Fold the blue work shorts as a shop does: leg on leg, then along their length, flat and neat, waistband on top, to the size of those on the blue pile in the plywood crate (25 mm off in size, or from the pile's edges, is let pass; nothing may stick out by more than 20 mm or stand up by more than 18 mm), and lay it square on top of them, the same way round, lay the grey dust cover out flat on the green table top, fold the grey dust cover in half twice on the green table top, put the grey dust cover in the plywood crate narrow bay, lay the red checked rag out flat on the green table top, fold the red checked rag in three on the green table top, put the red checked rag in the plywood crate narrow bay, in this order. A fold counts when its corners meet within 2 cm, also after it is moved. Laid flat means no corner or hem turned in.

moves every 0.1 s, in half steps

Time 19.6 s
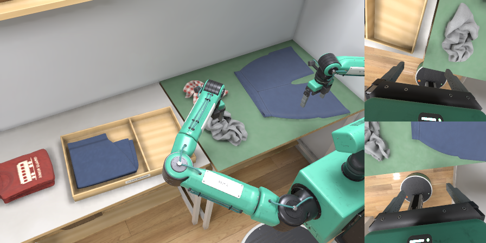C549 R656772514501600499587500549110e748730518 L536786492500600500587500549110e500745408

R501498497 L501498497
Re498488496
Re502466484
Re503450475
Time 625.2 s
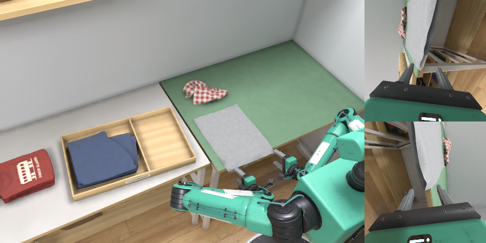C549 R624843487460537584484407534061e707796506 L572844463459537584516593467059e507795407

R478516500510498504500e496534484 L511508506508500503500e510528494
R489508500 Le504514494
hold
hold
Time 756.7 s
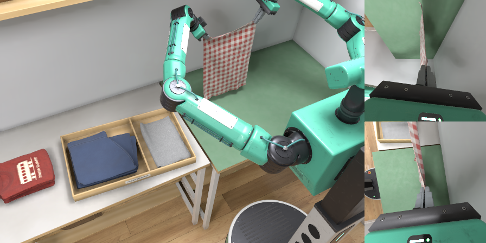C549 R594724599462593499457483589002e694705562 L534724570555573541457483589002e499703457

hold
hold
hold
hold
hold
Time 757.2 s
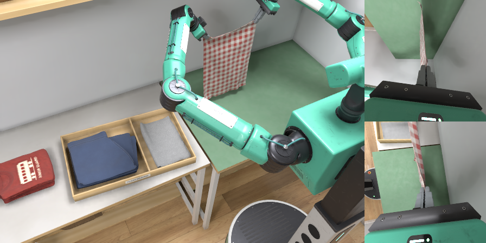C549 R594723599462593499457483589002e694705562 L534723570555573541457483589002e499703457

R499496507504500500500 L497496508503500501500
R494496518508500503500 L492496518506500504500
R488498533510500504500 L485498532510500504500
R485502543514500507500 L483500542514500507500
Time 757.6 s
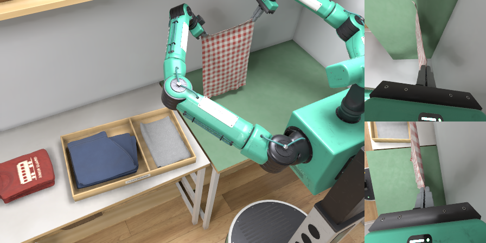C549 R592723603460592503457478588002e692705562 L532723574553573543458478588002e500703459

R481502547516500508500 L481502547516500506500
R482502546516500508500 L481502547516500506500
R482500544516500506500 L480502545516498508500e519506531
R482502544516500506500 L479504543516498508500e519506531
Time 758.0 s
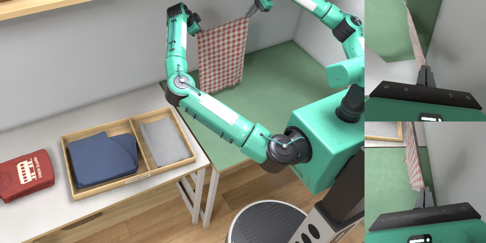C549 R587724615455588514459466584002e689706562 L527724586549570552459465584002e503705465

R480504545516500506500 L480502545516500506500
R481506547516500506500 L478506546516500506500
R478510550514502507500e466506497 L478510550514500507500
R478514550514502507500 L478516550513498505500
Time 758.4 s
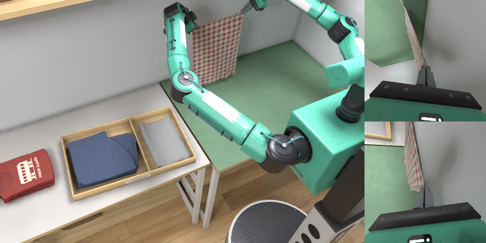C549 R582727625451584523461456581002e684708562 L522726596546566559461456581002e507708471

R483518537513500505500 L484518539511500506500
R492522518510500504500 L491522519509500505500
R504524494503500501500 L503524492503500503500
R515528472497500499500 L514528470498502501500
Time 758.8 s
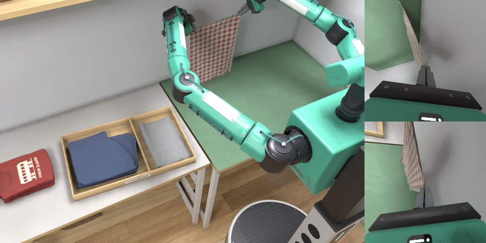C549 R581731629449582527462451579002e683711563 L520731600545565562462451579002e509711474

R521528457495500498500 L519528457496504500500
R524526453492500497500 L523528451496504500500e474508469
R524524453492500497500 L523524451493504499500e478502468
R524520453491500495500 L523518451493504499500
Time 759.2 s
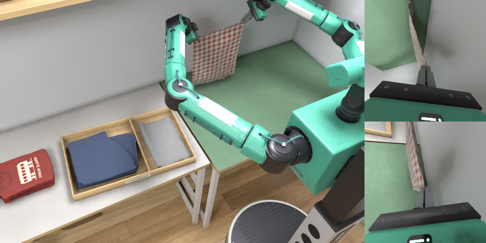C549 R585738619451584523461456581002e691714564 L525738590547567557464455582002e502712466

R524516453491500495500e524504501 L523516451493504499500
R524516453490500496500e524504501 L523516451493504499500
R522518454492498497500e524508501 L522516454494506500500
R521522457495500498500 L521520457496506502500
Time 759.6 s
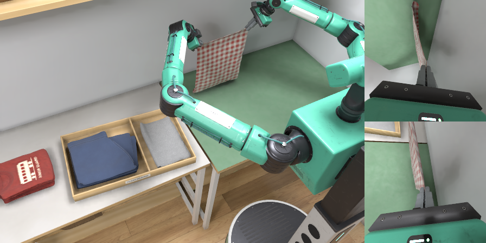C549 R590742610454587517460462583002e698715564 L529742581549569553467459585002e498713459

R520526459497500497500 L520526459499506503500
R519526462497500499500 L518526460499506503500
R518528465497498499500 L517528463499506503500
R516524470497500499500 L516524470500506500500
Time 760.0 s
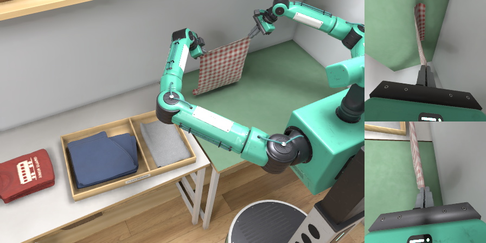C549 R593748602455588516459464584002e704718564 L533748573550570551471459586002e494715453

R512518478497500499500 L512518478500504500500
R509514485 L508514484
R505508491
hold
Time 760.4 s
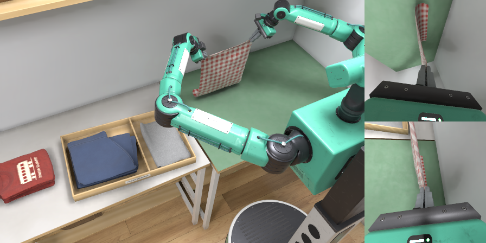C549 R595751600455588515460465584002e707720564 L534751571551570550472459587002e493717451

L501496497501502502500
hold
hold
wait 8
R506506489 L506508489
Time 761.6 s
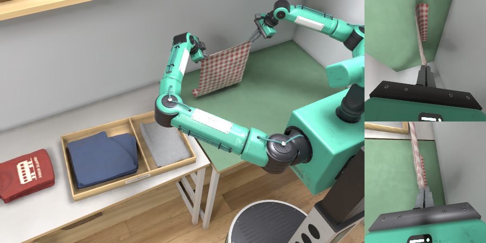C549 R595751600455588515459465584002e707720564 L534750571550571550473458587002e493717451

R511518478499500498500 L511518478501502502500
R517532467497500499500 L516530465501506502500e492510480
R522540459e529518497 L521538457502508504500
R525546451e529518497 L525546451502508504500
